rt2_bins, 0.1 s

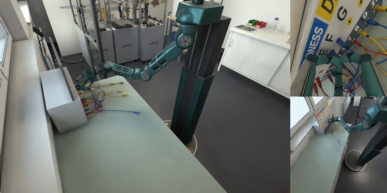R 693 -275 131, 73 0 -69, -69 1 -73, 1, tips 0 -5 133, 9 5 138, -10 6 137. Base. Camera 753 686 792, -40 -65 -64, -86 50 2

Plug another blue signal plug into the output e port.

0 129 128 128 128 128 128 255 128 128 128 128 128 128 128 128 128 128 128 128
